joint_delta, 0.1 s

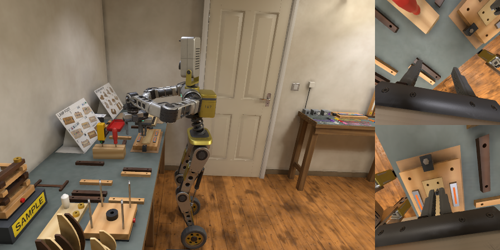R joints 80 2 -90 91 -100 90 3, 368 73 102, 0 0 -100, 100 -7 0, 10. L joints 97 62 -90 111 95 -94 -15, 410 271 201, 0 0 -100, -90 -43 0, 66. Torso joints 465. Base. Camera 228 1566 742, -10 -93 -35, -99 9 5

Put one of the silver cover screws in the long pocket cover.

R487499488493485485497490 B500500500
